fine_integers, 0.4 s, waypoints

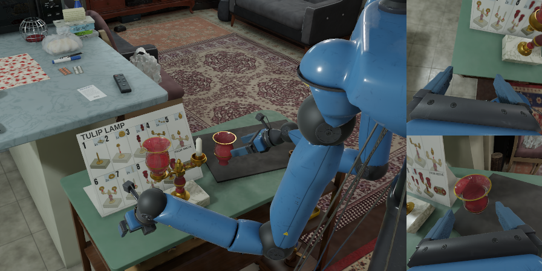R 517 -256 833, 84 10 -53, 11 -99 0, 94. L 533 327 879, 51 -27 -82, -45 -89 2, 94. Base. Camera -124 999 1783, 46 -71 -54, -84 -55 0
51701,-25598,83263,-26943,-1506,-14933,9400,53308,32653,87920,27793,-6532,8740,9400,0,0,0

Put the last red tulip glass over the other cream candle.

58645,-25212,78333,-27024,-1304,-14971,9400,53270,32670,87935,27791,-6531,8749,9400,3,10,-5
